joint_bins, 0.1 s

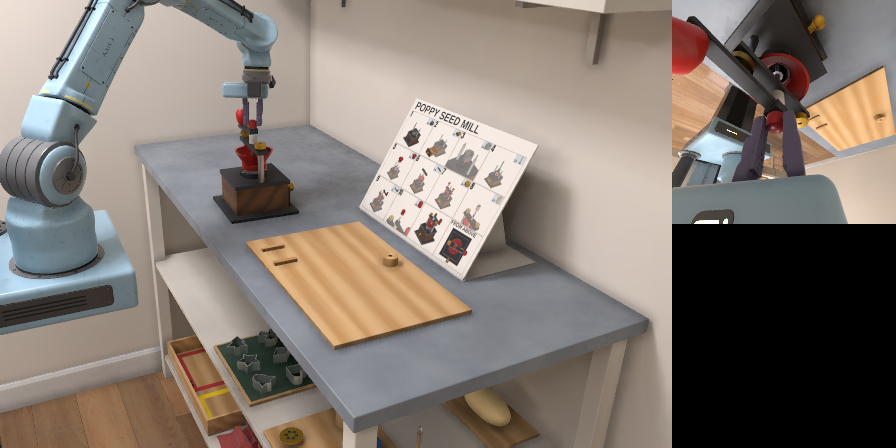R joints -38 36 -17 86 -17 78 117, 546 235 219, -8 -13 -99, 89 -46 -1, 18. Torso joints 585. Camera 16 -1249 644, 41 82 -40, 90 -44 2

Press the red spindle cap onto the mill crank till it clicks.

128 127 128 127 127 129 128 0 128
